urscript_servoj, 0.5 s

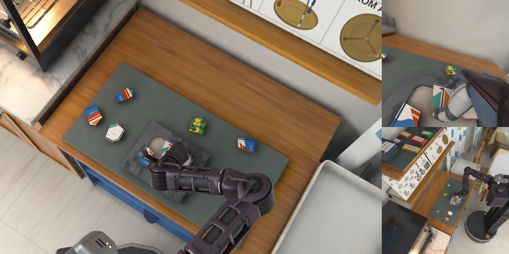R joints 88 38 -115 125 29 -81 146, 485 -81 51, 24 33 -91, 81 -59 1, 33, tips 12 8 104, 12 70 105, 5 38 53, -8 35 47, -18 35 43. Torso joints 658. Base. Camera 43 -194 1402, 37 4 -93, 18 -98 3
servoj([1.5298, 0.6644, -2.0025, 2.1740, 0.5077, -1.4061, 2.5427])
rq_move(150)
set_thumb([0.012, 0.008, 0.104])
set_index([0.012, 0.070, 0.105])
set_middle([0.005, 0.038, 0.053])
set_ring([-0.008, 0.035, 0.047])
set_little([-0.018, 0.035, 0.043])
set_torso([0.658])
set_base([0.000, 0.000, 0.0000])

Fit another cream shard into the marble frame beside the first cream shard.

servoj([1.5153, 0.6674, -2.0106, 2.1661, 0.4874, -1.3972, 2.5472])
rq_move(138)
set_thumb([0.012, 0.005, 0.104])
set_index([0.012, 0.073, 0.105])
set_middle([0.005, 0.037, 0.053])
set_ring([-0.008, 0.034, 0.047])
set_little([-0.018, 0.034, 0.044])
set_base([0.000, 0.000, -0.0001])
